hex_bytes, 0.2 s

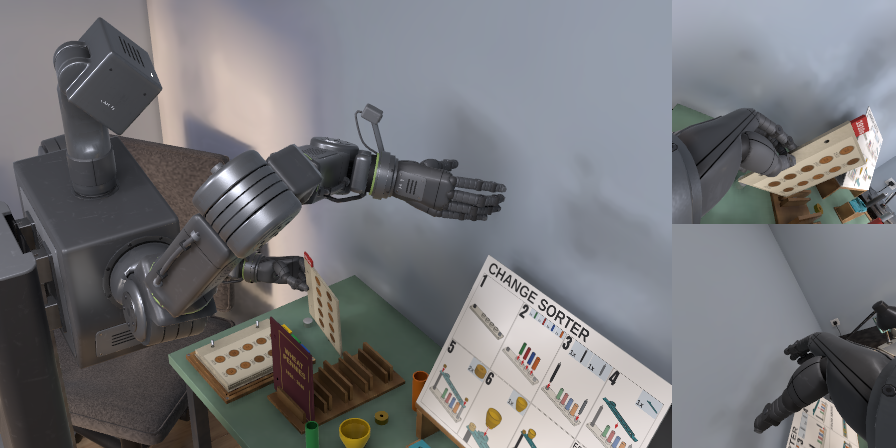R 178 813 1317, 81 27 52, 55 -5 -83, 81, tips 13 -10 103, 18 89 104, 3 90 105, -11 90 102, -24 88 86. L -77 1330 1761, 56 7 -82, -82 -1 -57, 0, tips 12 -32 104, 22 -42 105, 6 -45 105, -8 -34 50, -18 -33 45. Base. Camera 2208, -1 56 83, 100 2 0

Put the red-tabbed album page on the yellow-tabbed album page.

8027FA7FF8008008000008008008008008008008008008008008008008008008008238536A47F77FE744FFF8008008008008008008008008008008008007FD8037F3800800800
